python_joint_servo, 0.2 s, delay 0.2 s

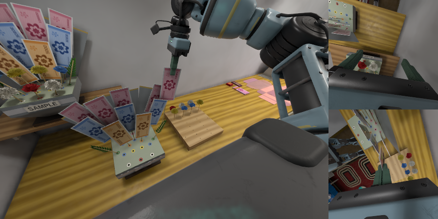R joints 129 44 -101 84 -62 98 -34, 475 -261 467, 0 15 -99, 97 -25 -4, 0. L joints 138 35 -107 53 -68 115 -162, 501 358 571, 0 1 -100, 1 100 1, 110. Torso joints 517. Base. Head -26 41. Camera 88 -37 649, 68 -33 -66, -43 -90 0
right.servo_j([2.254, 0.766, -1.761, 1.460, -1.083, 1.708, -0.593])
right.gripper.move(0.000)
left.servo_j([2.404, 0.603, -1.866, 0.923, -1.185, 2.011, -2.831])
left.gripper.move(0.110)
torso.move(0.517)
base.move(0.000, 0.000, 0.000)
head.move(-0.449, 0.720)

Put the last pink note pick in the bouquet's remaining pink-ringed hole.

right.servo_j([2.203, 0.597, -1.680, 1.410, -1.059, 1.666, -0.693])
left.servo_j([2.404, 0.603, -1.866, 0.924, -1.184, 2.011, -2.830])
head.move(-0.448, 0.720)
